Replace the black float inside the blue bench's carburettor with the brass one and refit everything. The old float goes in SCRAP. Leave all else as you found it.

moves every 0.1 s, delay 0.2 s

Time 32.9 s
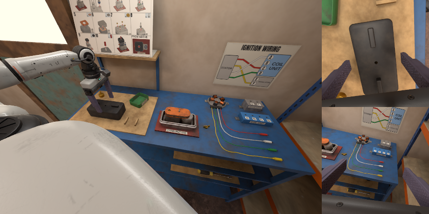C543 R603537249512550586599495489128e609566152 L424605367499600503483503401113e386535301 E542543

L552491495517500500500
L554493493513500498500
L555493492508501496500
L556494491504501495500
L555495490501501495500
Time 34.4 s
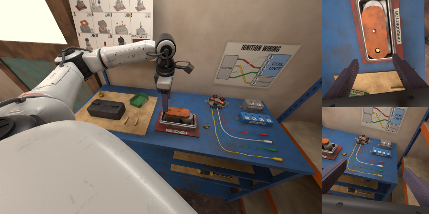C543 R603537249512550586599495489128e609566151 L511592353504600508483508402076e431539339 E542543

L516507496498500501500
L506504499
hold
hold
L500512500
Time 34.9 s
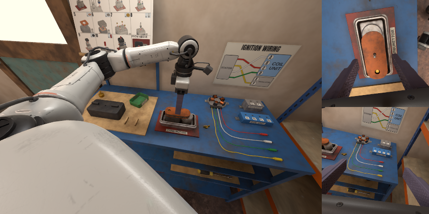C543 R603537249512550586599495489128e609566151 L522594350500600500484500401076e449540342 E542543

L500522500
L499524500
L500520501
L500512500
hold
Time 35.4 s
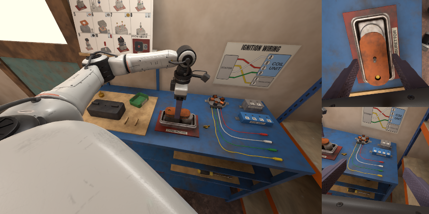C543 R603537249512550586599495489128e609566151 L522603350500600500483500401076e448543342 E542543

hold
L499500501500500500477
hold
L500500500
hold
hold
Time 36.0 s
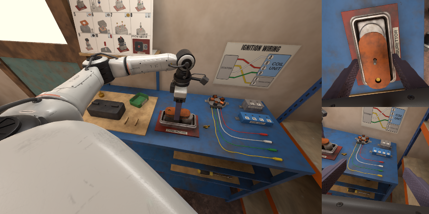C543 R603537249512550586599495489128e609566152 L522605350500600500483500401076e448544342 E542543

hold
hold
L500500500500500500496
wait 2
L500489500500500500504
L500477500
L500470500
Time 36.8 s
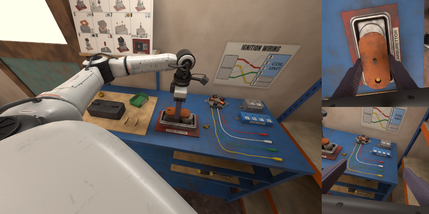C543 R603537249512550586599495489128e609566151 L522604350500600500483500401056e448544342 E542543

L499470500e502486501
L493476500501500500500e495488500
L484486501502500499500e481492498
L471497502506500496500e461498495
L461506504510500494500
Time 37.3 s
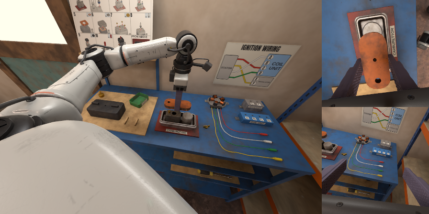C543 R603537249512550586599495489128e609566152 L520590350501600501483502401056e447538342 E542543

L455512505512500493500
L452515505513500494500
L451517503510500498500
L451518501505500502500
L450518500497499505500
